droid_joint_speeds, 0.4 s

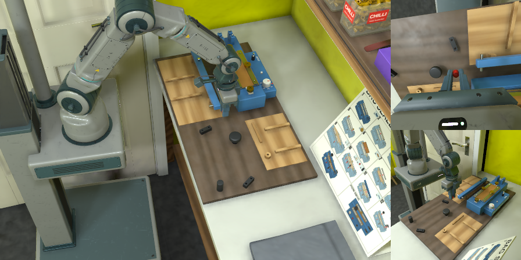R joints 23 27 24 114 -17 42 7, 513 -31 100, 0 -1 -100, -7 100 -1, 15. Torso joints 468. Camera 217 -1179 1383, 11 64 -76, 98 -17 0

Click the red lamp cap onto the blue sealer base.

[-0.33, 0.19, 0.09, -0.64, -0.03, 0.49, 0.00, 1.00, 0.000]
